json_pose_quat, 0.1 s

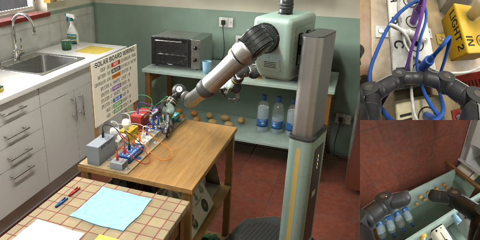R 426 -165 135, 51 -24 -83, 86 22 47, 20, tips 0 -20 129, 23 101 130, 0 18 131, -23 103 129. L 606 257 56, 15 72 -68, 97 3 25, 0, tips 0 9 129, 23 -78 145, 0 -2 128, -23 -77 145. Base. Camera -725 1894 947, 54 -75 -37, -81 -58 1
{"right": {"position": [0.426, -0.165, 0.135], "rotation": [0.284, 0.620, 0.727, 0.078], "gripper": 0.020, "thumb": [0.000, -0.020, 0.129], "index": [0.023, 0.101, 0.130], "middle": [0.000, 0.018, 0.131], "ring": [-0.023, 0.103, 0.129]}, "left": {"position": [0.606, 0.257, 0.056], "rotation": [0.197, -0.601, -0.692, -0.349], "gripper": 0.000, "thumb": [0.000, 0.009, 0.129], "index": [0.023, -0.078, 0.145], "middle": [0.000, -0.002, 0.128], "ring": [-0.023, -0.077, 0.145]}, "base": [0.000, 0.000, 0.000]}

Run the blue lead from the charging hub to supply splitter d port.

{"right": {"position": [0.426, -0.164, 0.135], "thumb": [0.000, -0.021, 0.128], "index": [0.023, 0.103, 0.129]}, "left": {"position": [0.607, 0.257, 0.057], "thumb": [0.000, -0.004, 0.120], "index": [0.023, -0.080, 0.144], "middle": [0.000, 0.016, 0.116], "ring": [-0.023, -0.079, 0.144]}}
